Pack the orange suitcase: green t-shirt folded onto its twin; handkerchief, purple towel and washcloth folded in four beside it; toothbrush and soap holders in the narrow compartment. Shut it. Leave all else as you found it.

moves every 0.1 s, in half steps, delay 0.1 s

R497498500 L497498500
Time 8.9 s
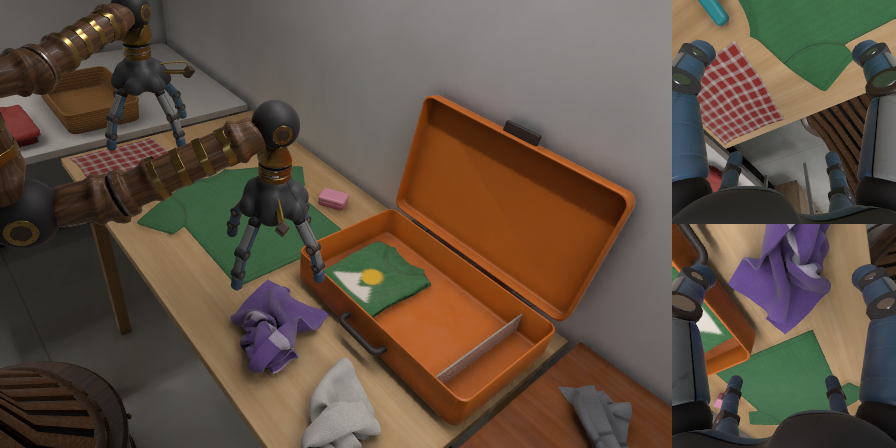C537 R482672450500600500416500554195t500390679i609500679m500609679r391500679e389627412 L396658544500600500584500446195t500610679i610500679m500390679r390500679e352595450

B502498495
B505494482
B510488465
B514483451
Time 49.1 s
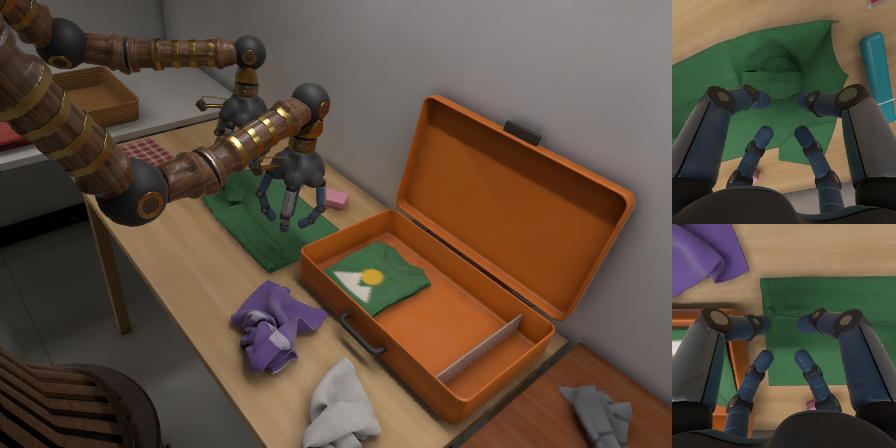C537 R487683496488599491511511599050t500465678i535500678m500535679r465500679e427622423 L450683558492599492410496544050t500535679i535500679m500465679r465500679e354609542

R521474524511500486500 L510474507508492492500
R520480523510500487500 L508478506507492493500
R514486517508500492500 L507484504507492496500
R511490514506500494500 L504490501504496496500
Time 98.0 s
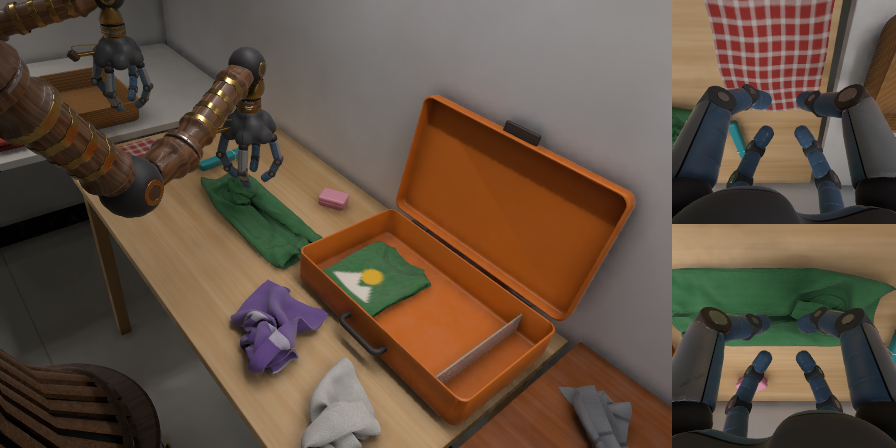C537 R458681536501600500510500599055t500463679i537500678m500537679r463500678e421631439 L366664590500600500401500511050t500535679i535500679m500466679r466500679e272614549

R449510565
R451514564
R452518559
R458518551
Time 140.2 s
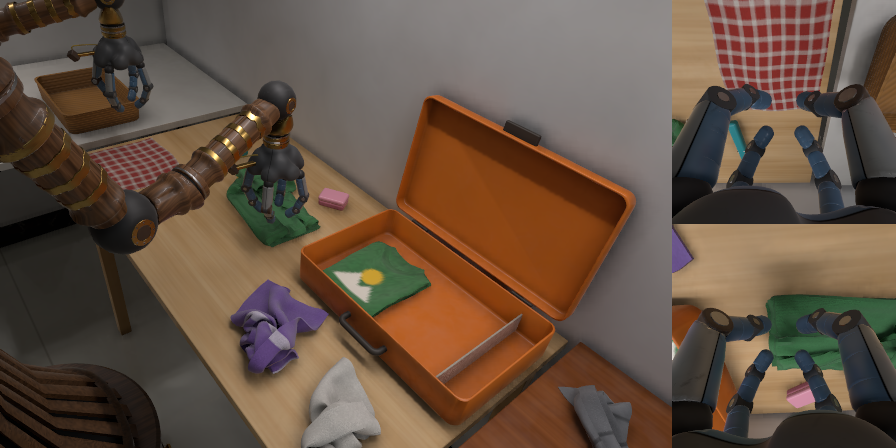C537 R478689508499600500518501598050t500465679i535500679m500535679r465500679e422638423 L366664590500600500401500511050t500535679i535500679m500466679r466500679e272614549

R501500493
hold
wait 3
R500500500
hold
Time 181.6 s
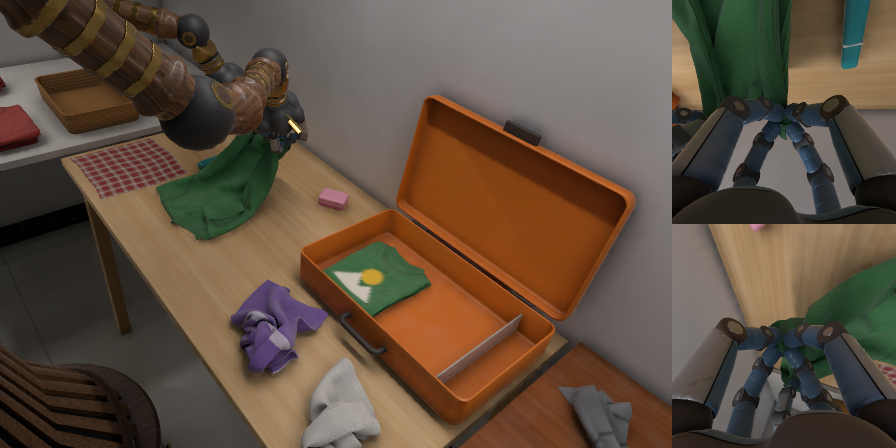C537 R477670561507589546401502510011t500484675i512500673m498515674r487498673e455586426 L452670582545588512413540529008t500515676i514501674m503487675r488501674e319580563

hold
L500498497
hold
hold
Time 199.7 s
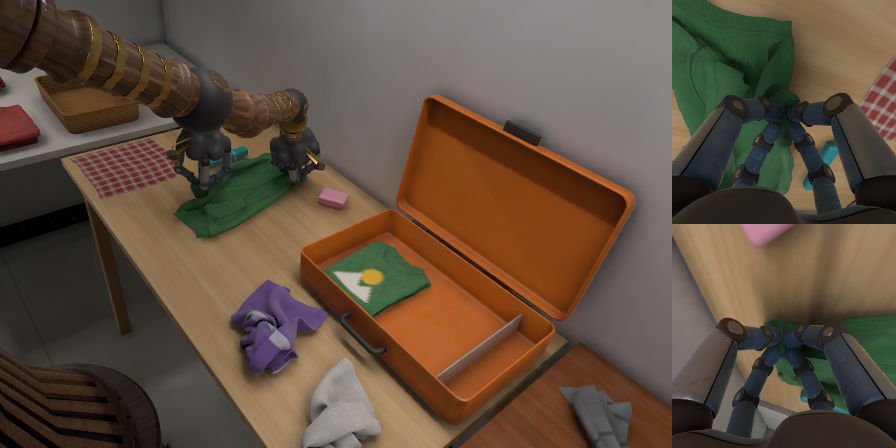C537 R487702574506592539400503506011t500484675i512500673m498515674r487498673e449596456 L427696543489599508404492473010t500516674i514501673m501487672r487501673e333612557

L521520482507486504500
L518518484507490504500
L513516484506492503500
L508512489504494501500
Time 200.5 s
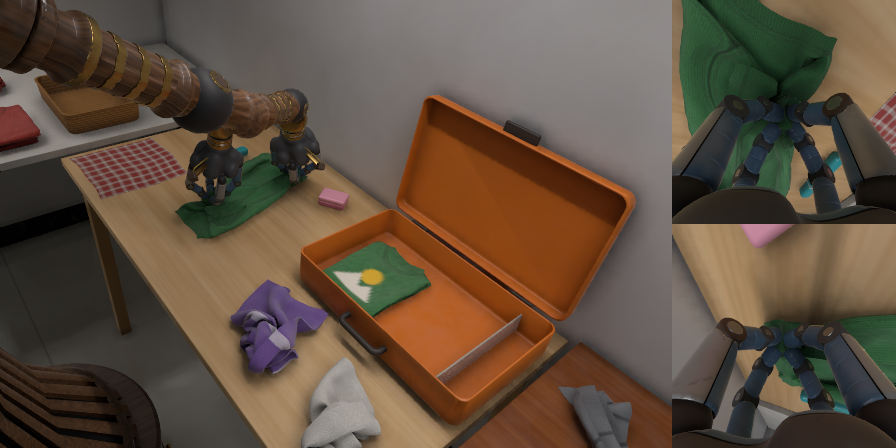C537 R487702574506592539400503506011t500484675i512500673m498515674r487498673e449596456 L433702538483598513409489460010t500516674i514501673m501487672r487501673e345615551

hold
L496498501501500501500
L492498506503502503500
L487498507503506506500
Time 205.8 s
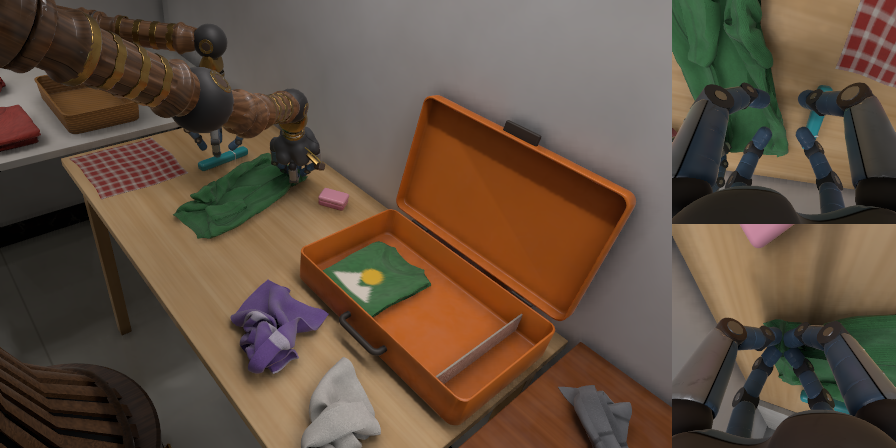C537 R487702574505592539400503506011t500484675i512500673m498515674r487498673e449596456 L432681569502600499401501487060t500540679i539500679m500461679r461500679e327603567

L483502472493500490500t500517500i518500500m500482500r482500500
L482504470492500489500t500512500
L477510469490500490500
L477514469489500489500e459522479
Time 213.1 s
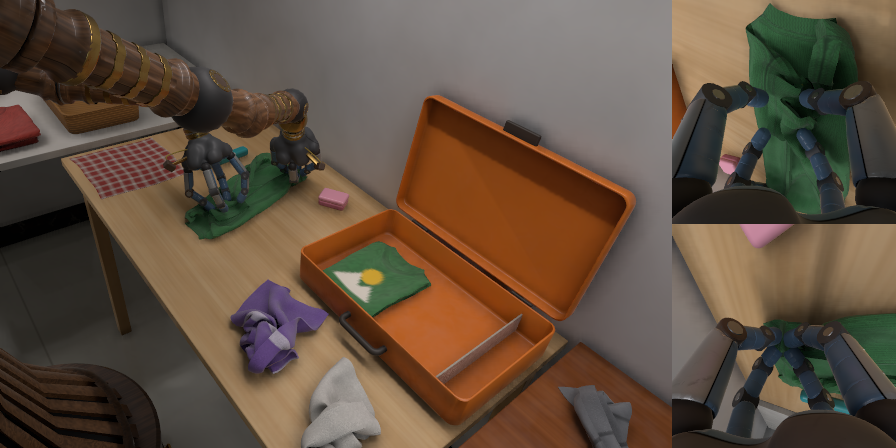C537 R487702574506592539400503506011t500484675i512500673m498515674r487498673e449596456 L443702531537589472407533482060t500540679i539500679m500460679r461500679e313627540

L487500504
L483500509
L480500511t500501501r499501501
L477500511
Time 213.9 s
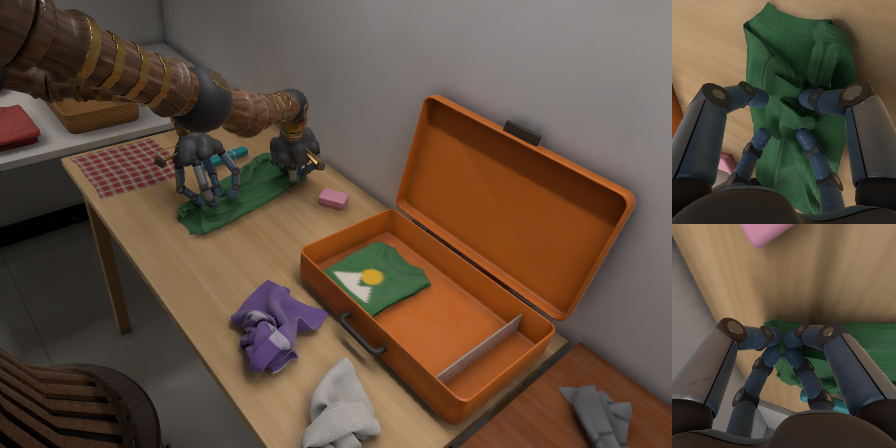C537 R487702574506592539400503506011t500484675i512500673m498515674r487498673e449596456 L435702536537589472407533482060t500539679i539500679m500460679r461500679e307627540

L479500510t500502500
L483500509r498502500e493492510
L486502509
L490502504
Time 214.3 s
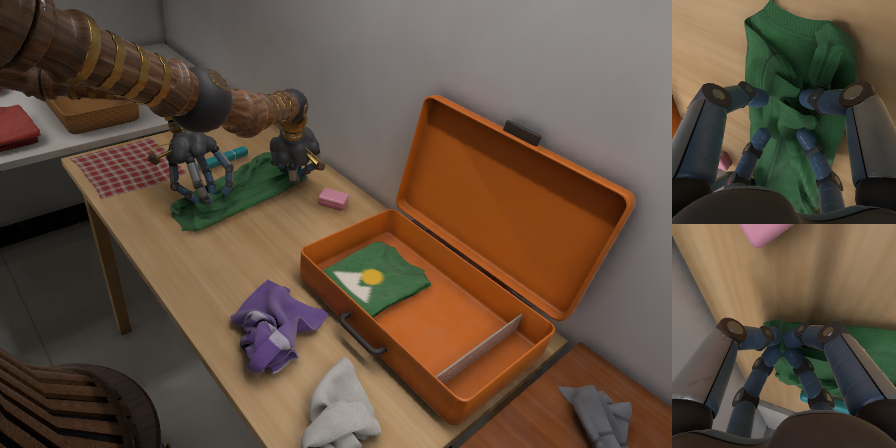C537 R487702574505592539400503506011t500484675i512500673m498515674r487498673e449596457 L431702539537589472407533482060t500540679i539500679m500460679r461500679e303626541

L494500500
hold
Lt500502501
Lr497501501
L499496499
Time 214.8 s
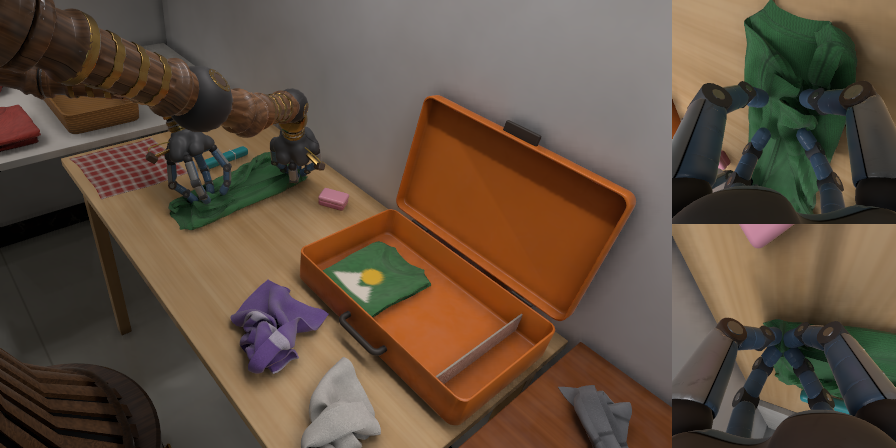C537 R487702574505592539400503506011t500484675i512500673m498515674r487498673e449596457 L430702540537589472407533482060t500540679i539500679m500460679r461500679e302625541

L497482497
L499464499
L499448501504500507500r500501500
L497440506510500513500t500499500r501500500
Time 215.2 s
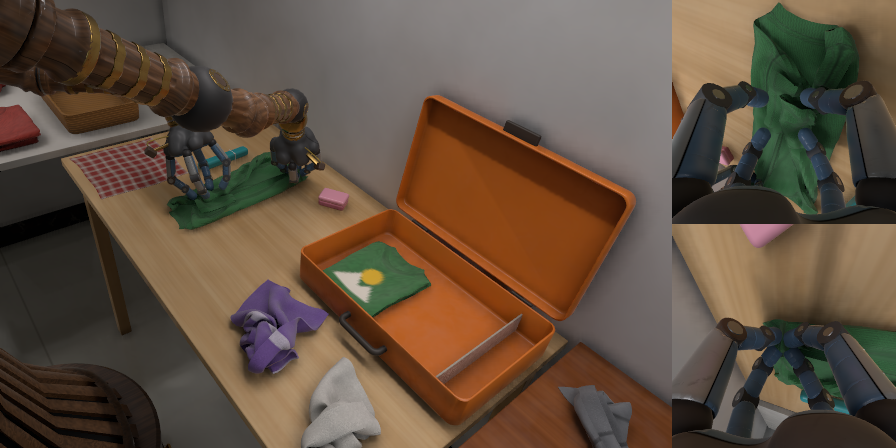C537 R487702574506592539400503506011t500484675i512500673m498515674r487498673e449596457 L429697540536589472407532482062t500541679i539500679m500460679r458501679e301625542

L497440514514500517500
L496446524517500523500r502499499
L497456534516500524500
L497466540517500523500
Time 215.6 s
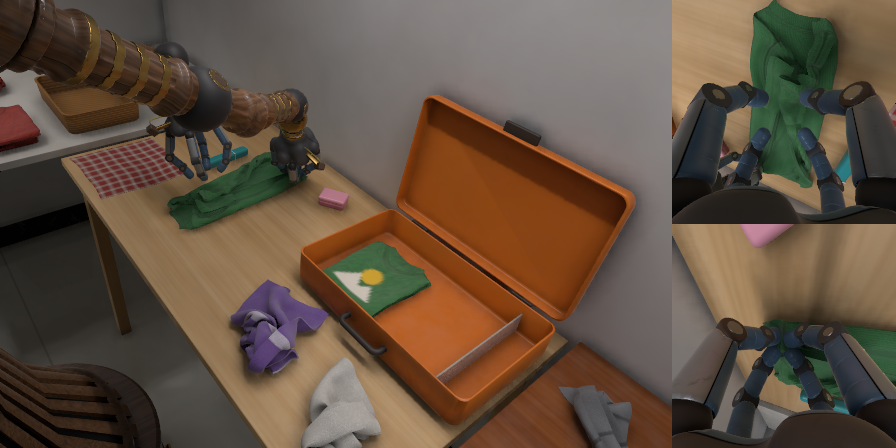C537 R487702574506592539400504506011t500484675i512500673m498515674r487498673e449596457 L428685545523596483403520485061t500540679i539500679m500460679r460500679e306619551

L496478535513502518500
L496488527510500513500
L497494514506500506500
hold
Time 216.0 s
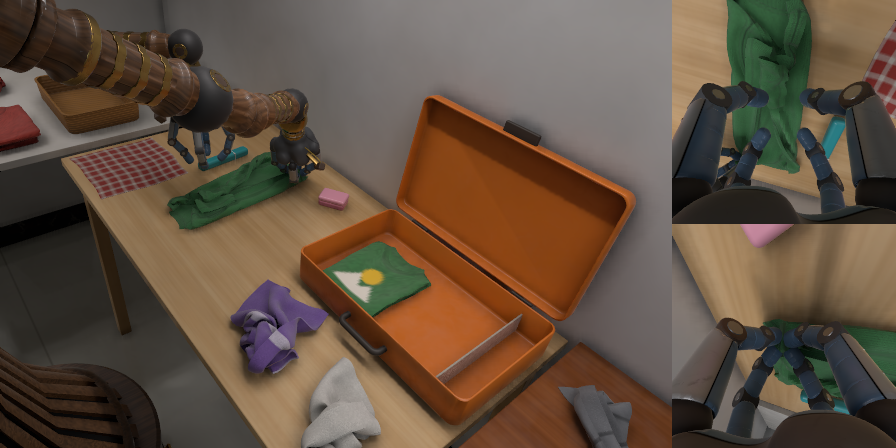C537 R487702574505592539400503506011t500484675i512500673m498515674r487498673e449596456 L427681553511599492401510486061t500540679i539500679m500460679r461500678e314612559

L500498497
L500498497
hold
L500498500t500497499i498500500m500502500r501500500
Rt500508495i489500493m502487492r513502492 L504498510499500499500t500491499i492500500m500508500r507500500
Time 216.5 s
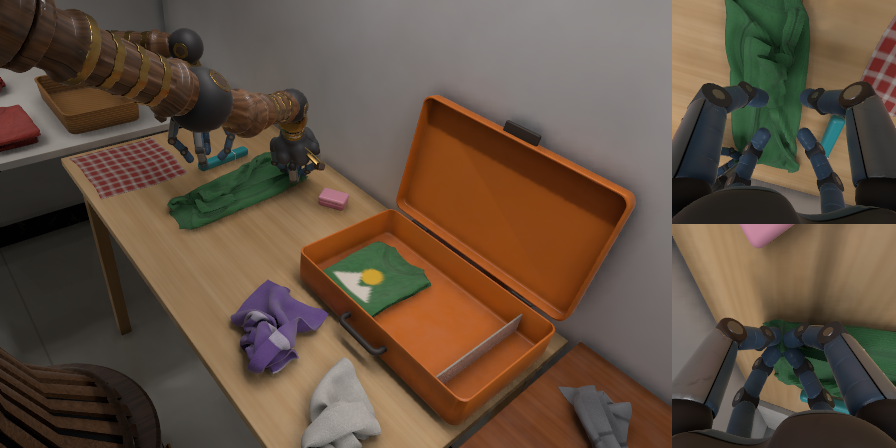C537 R487702574506592539400503506011t500484675i512500673m498515674r487498673e449596456 L427681553511599492401510486061t500540679i539500679m500460679r461500678e315612559

Rt500493500i508500501m502505500r494502500 L510498524496502496500t500488500i488500500m500512500r511500500e507490513
Rt500481503i523500505m502520504r479502505 L517500540493502493500t500493500i496500500m500508500r508500500e506488514
Rt500479504i526500506m502523505r475502506 L521500552492502489500t500495498i491500496m500509497r508500497e507490510
Rm500519505 L527502564489504486500t500498500i498500500m500502500r501500500e513488510
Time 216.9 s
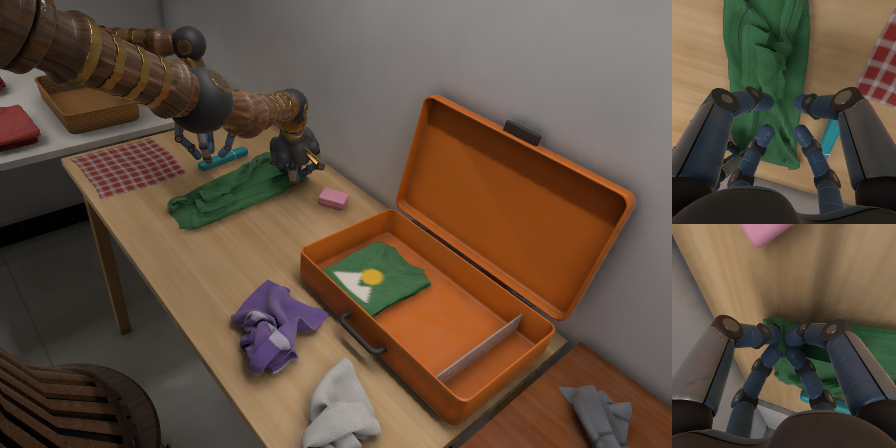C537 R487702574506592539400504506024t500477676i519500674m500520674r481499674e449596456 L430681559514598488402512487040t500529679i531500679m500469679r469500679e315610561

Rt500495501i508500502m500508502r491500502 L531504574486506483500t500498499i496500499m500503499r503500499e520486511
R497492494r498500500 L534506576486506480500t500492497i488500495m500512495r512500495e528486511
R496484493 L537508576487504482500t500500501i500500501m500500501r499500501e538486513
R496476490 L538510572491502486500t500500501i499500500m500501500r500500501e552482515
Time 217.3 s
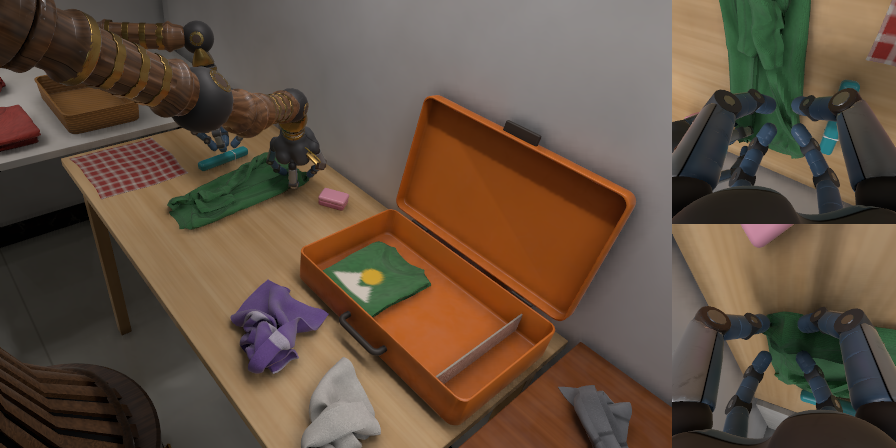C537 R487702574506592539400504506055t500462679i537500679m500537679r462500679e449596456 L437682575524594477403522489031t500525677i525500677m500475677r474500677e319607563

R496472490 L541514569494502492500t500496498i493500497m500507497r506500498e566474515
R494470492 L543520568t500502501i503500502m500497502r498500502e578470510
R492470492 L540528562r497500502e586470507
R494468492 L535532555503498497500e586470504
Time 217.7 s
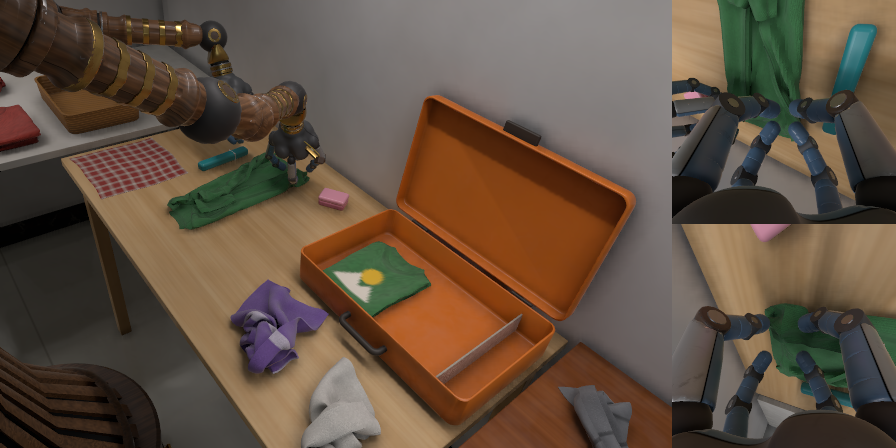C537 R486696574506592539400504506055t500462679i537500679m500537679r463500679e454598450 L446686591530591470404528490023t500523676i520500675m500480676r478500676e333602567

R496470493 L530532547i503500501
R494474494 L521524535
R496482493 L514518523
R497490494 L508508511
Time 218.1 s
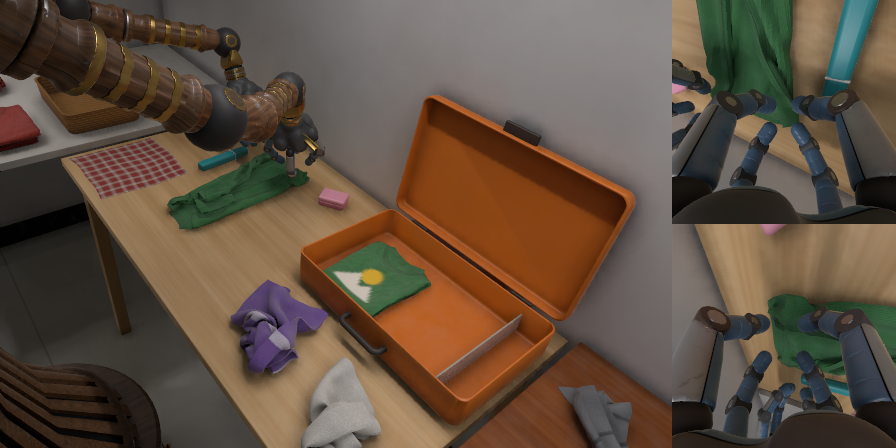C537 R485691573506592539400504506055t500462679i537500679m500537679r463500679e457599446 L454693602531590470405529489034t500527679i527500679m500473679r473500679e349596566

R497494497
hold
hold
hold
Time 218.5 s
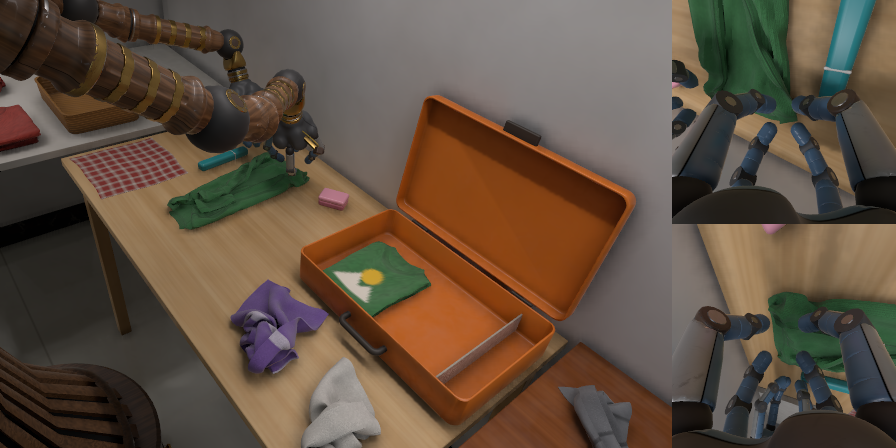C537 R485690573506592539400504506055t500462679i537500679m500537679r463500679e457599446 L455695604531591471405529489034t500527679i527500679m500473679r473500679e353595566

hold
R500498497
R501498499
R500498497
hold
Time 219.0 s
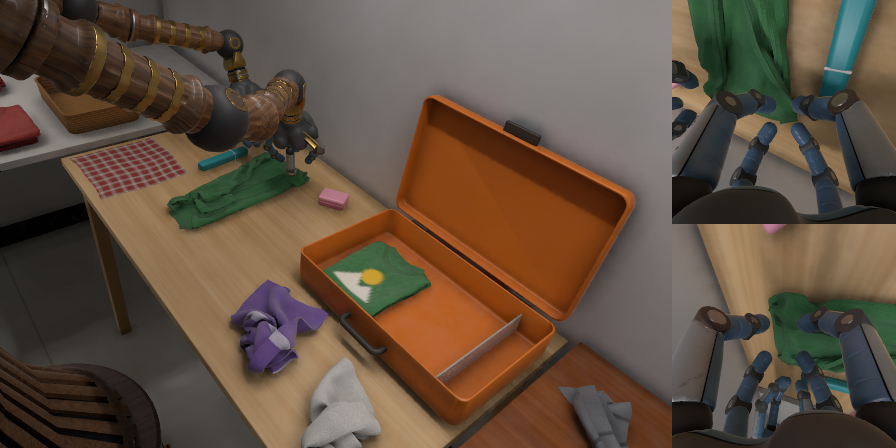C537 R486690573506592539400503506055t500462679i537500679m500537679r463500679e457598446 L455695604531591472405529489034t500527679i527500679m500473679r473500679e353595566

hold
hold
R497494486499502501500 L497500497
R494488475496502501500 L497502497
R493484462493502501500 L499504496
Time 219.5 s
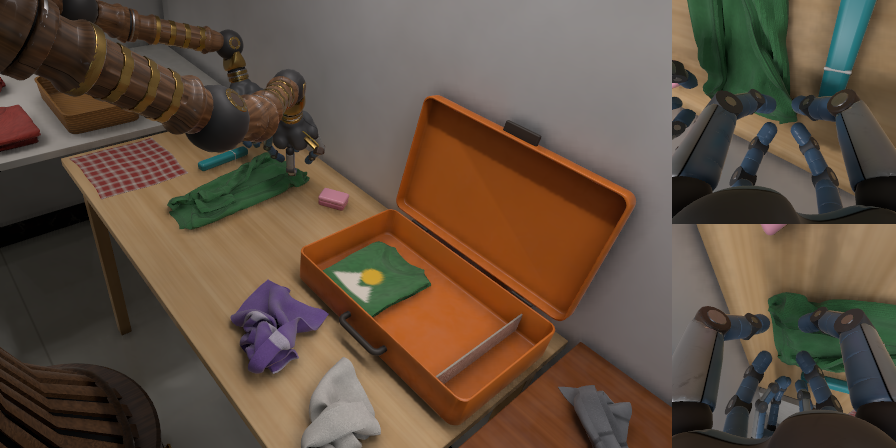C537 R485689572505592539400503506055t500462679i537500679m500537679r463500679e457599445 L455695604531591472405529489034t500527679i527500679m500473679r473500679e353595566

R491482452492502503500 L500506497
R491480446490502504500 L500508497
R490478442489502503500 L497510497
R490478442489502503500e520500472 L497510497
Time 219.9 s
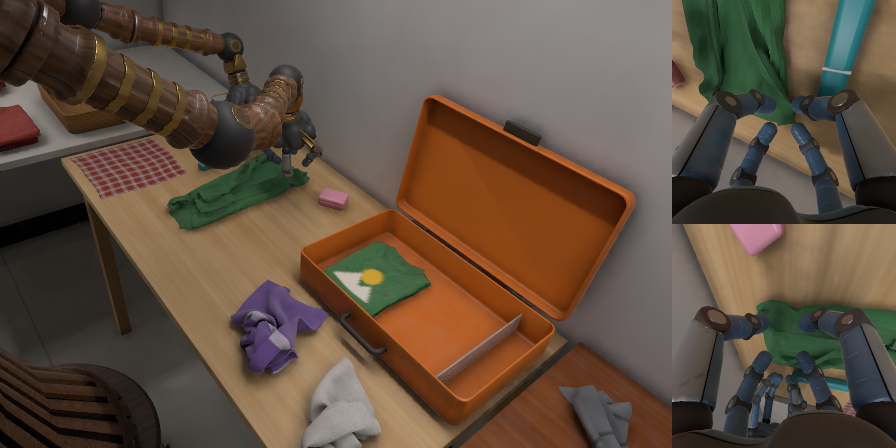C537 R484686562505594533400502508055t500462679i537500679m500537679r463500679e461602437 L455697605531591472405529489034t500527679i527500679m500473679r473500679e355595565

R489478443487502504500 L500510497
R490480445487502504500 L499508499
R491482449489502503500 L497508497
R493486459492502503500 L497506497
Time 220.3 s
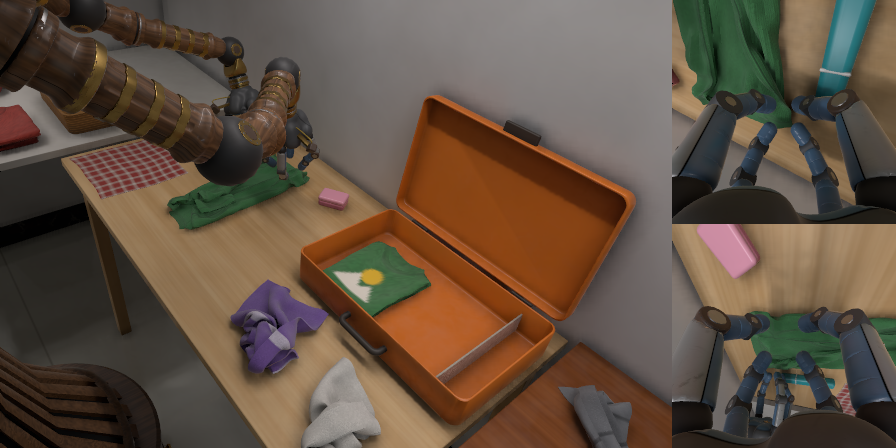C537 R481681550504597526401501510055t500462679i537500679m500537679r463500679e465604428 L455700605531591471405529489034t500527679i527500679m500473679r473500679e359595563

R494490472494500503500 L497502497
R496494484496500501500
R499496493
R500498497499500501500 L497496494
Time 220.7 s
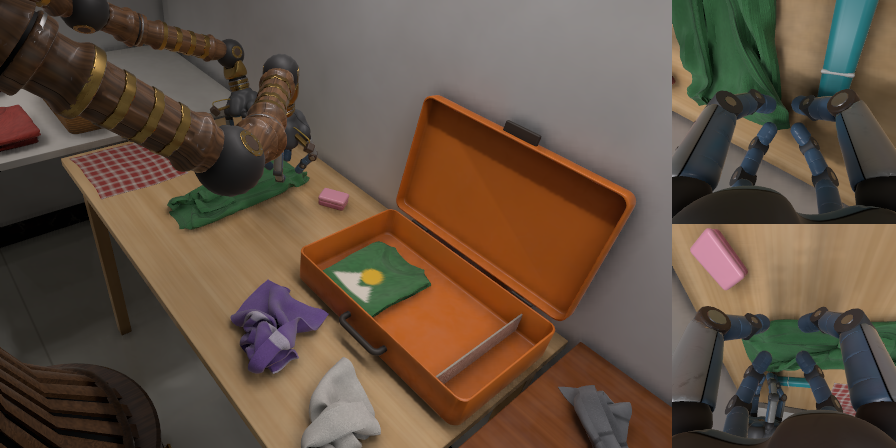C537 R480679544503598522401500511055t500462679i537500679m500537679r463500679e466605424 L455702605531591472405529489034t500527679i527500679m500473679r473500679e361595562

hold
hold
hold
L496494493
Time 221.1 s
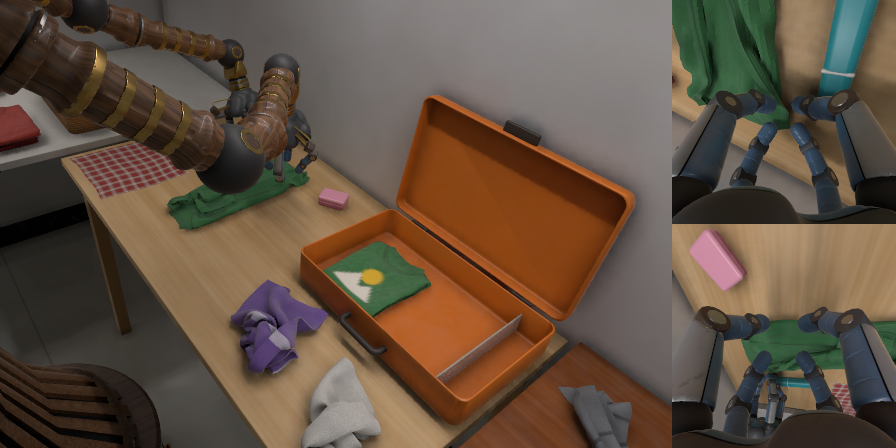C537 R480679544502598521401500511055t500462679i537500679m500537679r463500679e466604425 L455702605531591472405529489034t500527679i527500679m500473679r473500679e361595562

hold
hold
hold
R494498492i498500500m500499500r501500500 L501494490
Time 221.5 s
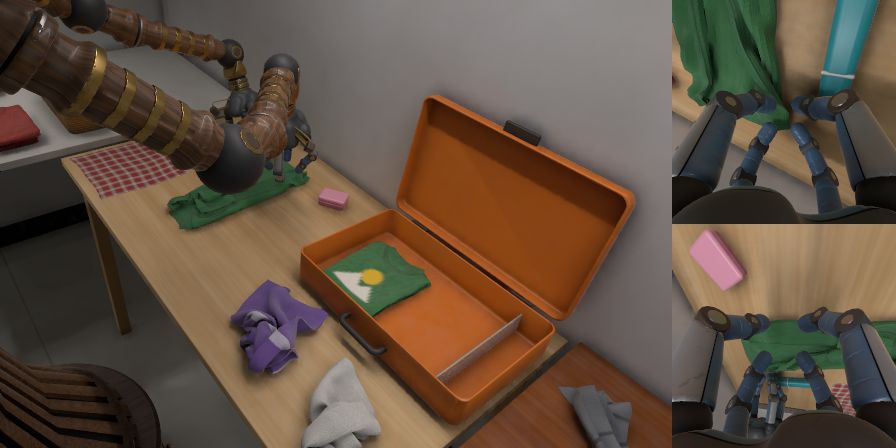C537 R480679544502598521401500511055t500462679i537500679m500537679r463500679e466604425 L455702605531591472405529489034t500527679i527500679m500473679r473500679e360595563

R487498487497498500500t500505498i492500497m500493497r507500497 L506494486
R483498483t500502500i498500500m500498500r501500500 L508496483
R480498480497498500500t500503499i495500498m500495498r504500499 L513496482
R475498477494498500500t500507497i489500496m500489496r511500496 L517496477
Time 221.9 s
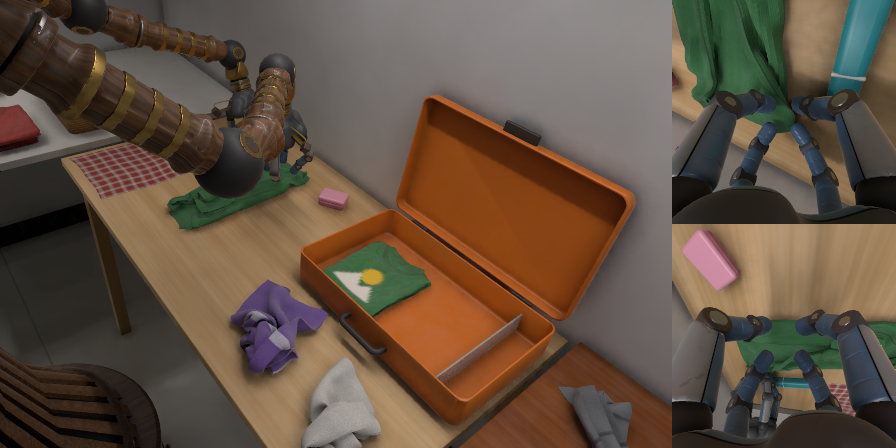C537 R477679541502598519400500510049t500465678i533500678m500534678r466500677e466605424 L457702603531591472405529489034t500527679i527500679m500473679r473500679e360595562

R469498475493498501500t500500501i499500500m500500501r500500501 L521496473
R465500470493498501500t500503500i496500499m500496499r504500499 L523496472
R463500469493498501500t500496502i508500503m500507503r493500503 L524496470
R465498468492496500500 L525494469
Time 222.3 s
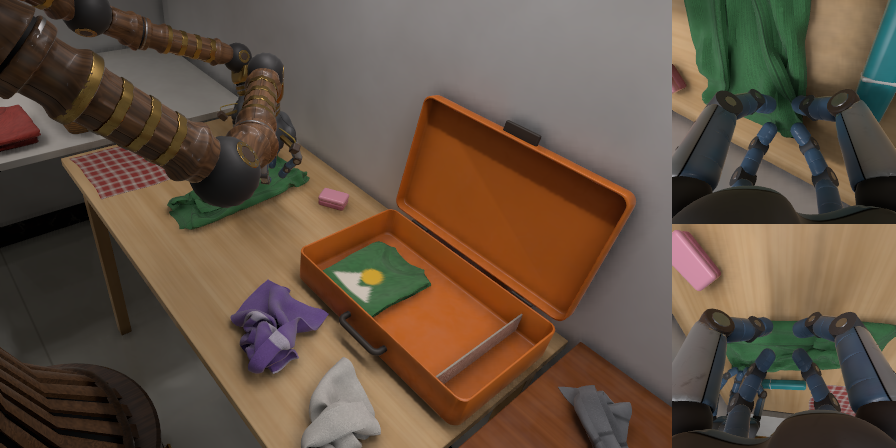C537 R470679536501599515400500508041t500468678i528500676m500529677r470500677e465608421 L462702598531591472405529489034t500527679i527500679m500473679r473500679e363596560

R465498468492496500500t500497501 L525494469
R463500469493498501500r498500501 L525492469
R463500469493498501500 L524488470
R463498469492496500500e501500499 L516482476
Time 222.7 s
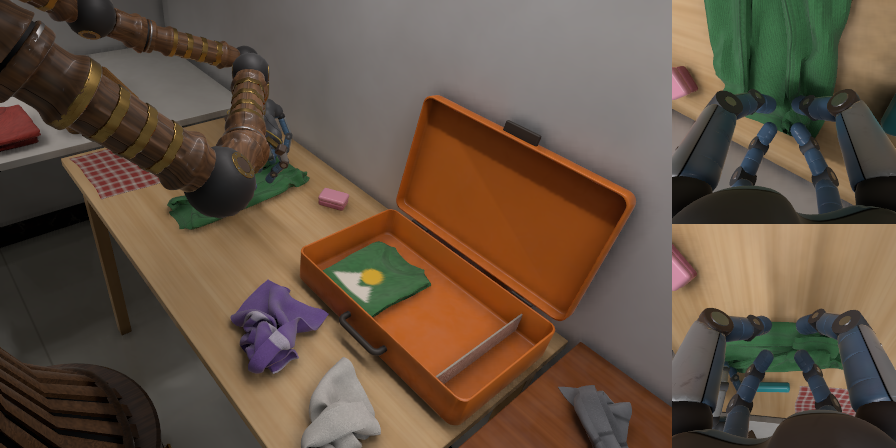C537 R462679529501600510400500506049t500465679i534500678m500534679r465500679e463611418 L468701592531591472405529489034t500527679i527500679m500473679r473500679e366596558

R463498469492496500500 L506478483e503490506
R466498472493498501500 L499472487e494492511
R467500473493498501500 L496466493e492494511
R470500476493496501500 L496468493
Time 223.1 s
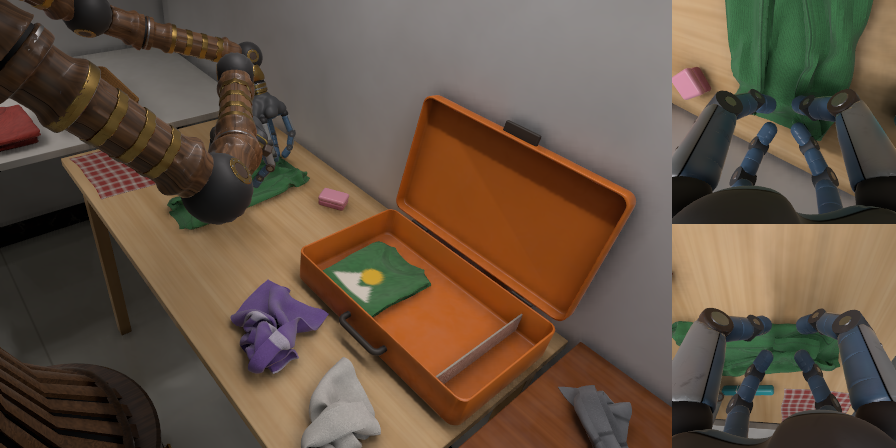C537 R454679523501600504400501504049t500465679i534500678m500534679r465500679e462612416 L470696589531591472405529489034t500527679i527500679m500473679r473500679e363596560

R476498479 L497468494
R483498483496498501500 L497474492
R487498487 L497480494
R493498493497500500500 L499488496
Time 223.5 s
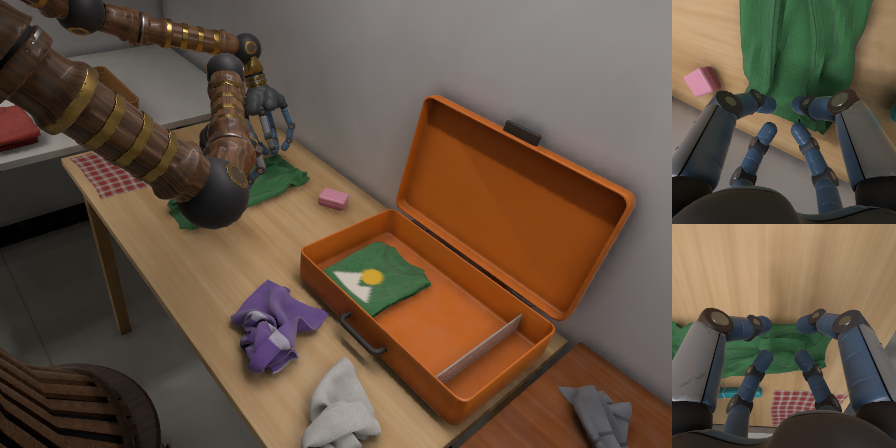C537 R449679519500600501400500502049t500465679i534500678m500534679r465500679e461614414 L470690588531591472405529489034t500527679i527500679m500473679r473500679e358596563

hold
hold
hold
hold
hold
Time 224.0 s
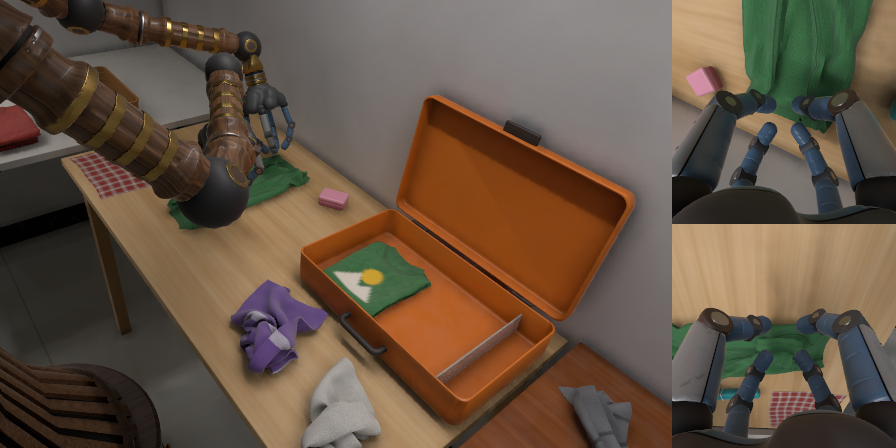C537 R449679519500600500400500502049t500465679i534500678m500534679r465500679e461614415 L470690588531591472405529489034t500527679i527500679m500473679r473500679e358596563

L499498499
hold
R500500497
hold
hold
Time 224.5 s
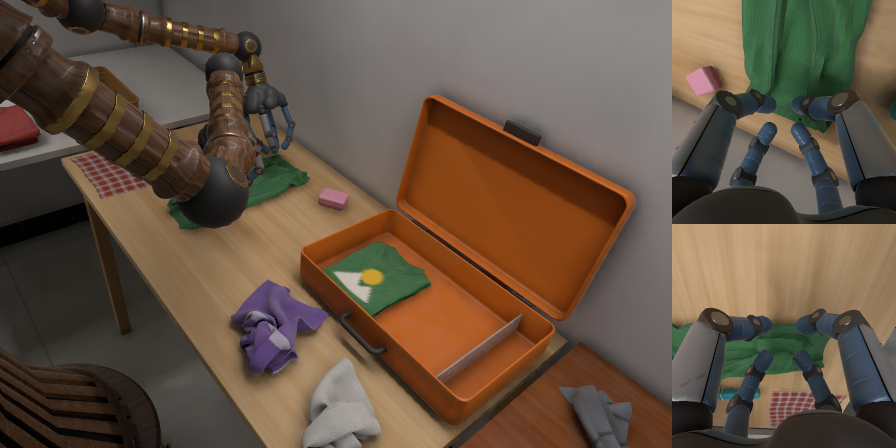C537 R449679519500600500400500502049t500465679i534500678m500534679r465500679e461614415 L470690588531591472405529489034t500527679i527500679m500473679r473500679e358596563

R493498496 L486492494501500501500t500502500i503500500m500497500r497500500
R489498494 L473484493503500506500t500508500i508500500m500492500r492500500
R483500494500502500500 L462480490504500507500t500507500
R479502493 L452476489507502507500
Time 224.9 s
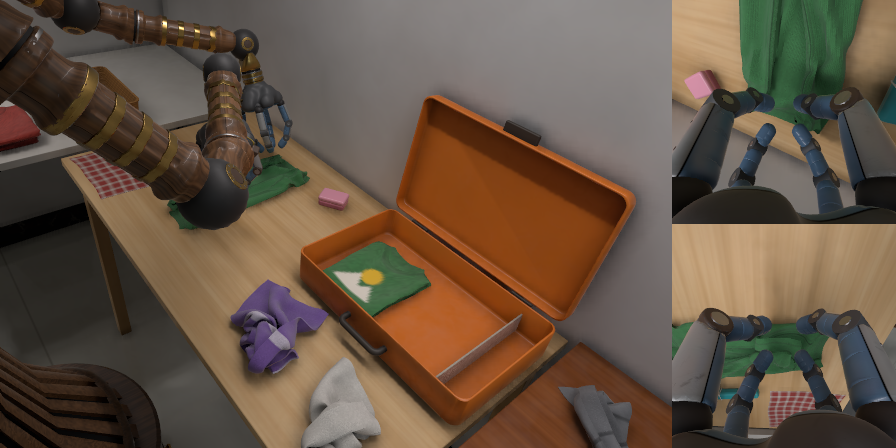C537 R448679518500600500400500502049t500465679i534500678m500534679r465500679e461614415 L466688588529592473404527489044t500532679i531500679m500469679r469500679e354596564

R475504492 L439474485507502510500e445504518
R472506492500502500500 L432472480506500511500e442500518
R470510490 L426474475507500513500
R470510490500502500500 L425478470509502514500
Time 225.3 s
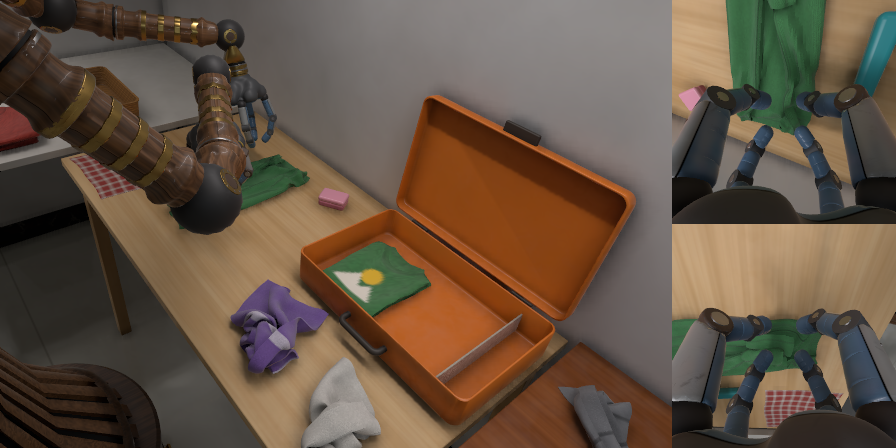C537 R442681517500600500400500504049t500465679i534500678m500534679r465500679e459616414 L452683585522595479403521491050t500535679i535500679m500466679r465500679e339598568

R473512490 L426484466510502516500
R475512492500502500500 L428488462507502516500e458502506
R477514492500504500500 L432494458507500513500e458502503
R479516493 L435498455508500511500
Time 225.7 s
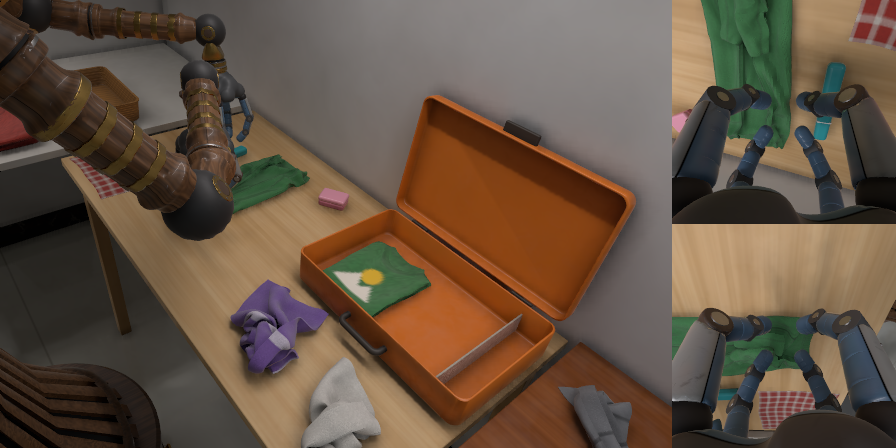C537 R436684516500600500400500506049t500465679i534500678m500534679r465500679e455619413 L435680578513598486401512493050t500535679i535500679m500465679r465500679e325600569

R482516493500502500500 L433502451507502510500
R483518494 L433506448506502508500
R486520494500504500500 L435508446506500508500e458512489
R487522496 L435512444506500508500e460510489
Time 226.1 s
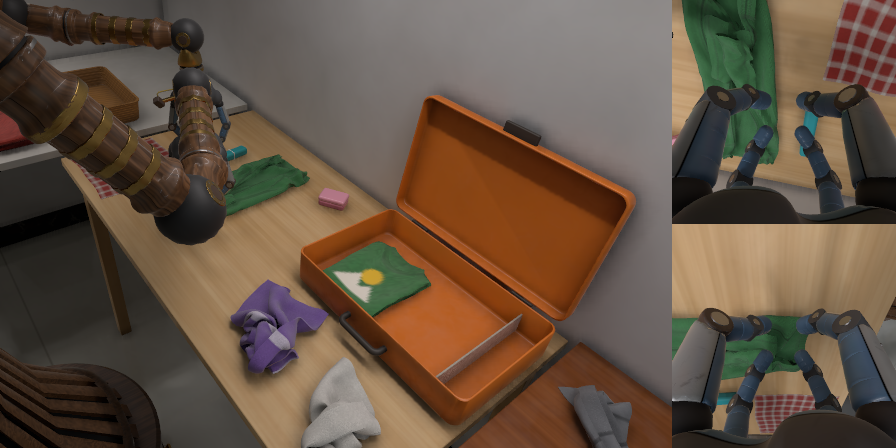C537 R432688515500600500400500507049t500465679i534500678m500534679r465500679e453621413 L420681568507599493400507493050t500535679i535500679m500465679r465500679e312604567

R489522497503502500500 L441516443506500508500
R490524496503502500500 L446516443506500508500
R492522494500502500500 L453516451504500507500
R496518496500502500500 L463516458504500507500
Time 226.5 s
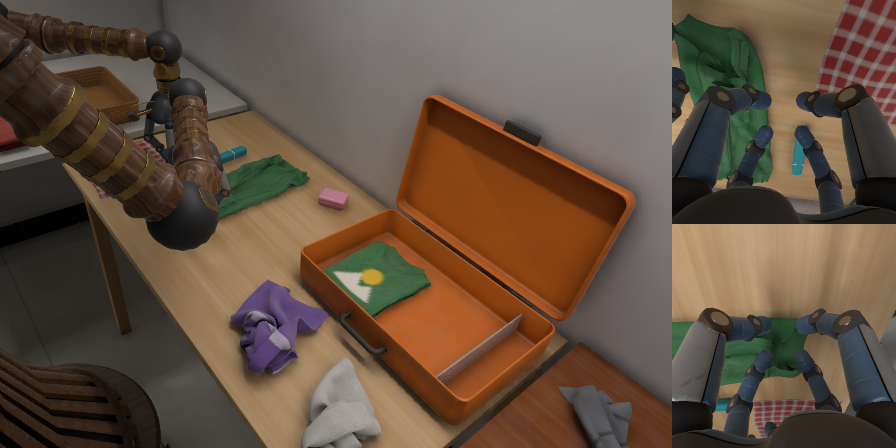C537 R429693515500600500400500510049t500465679i534500678m500534679r465500679e450623412 L407684556503600498400502493050t500535679i535500679m500465679r465500679e302607563

R497514497 L472514466
R497510497 L480510472503502503500
L489504483
R499500499
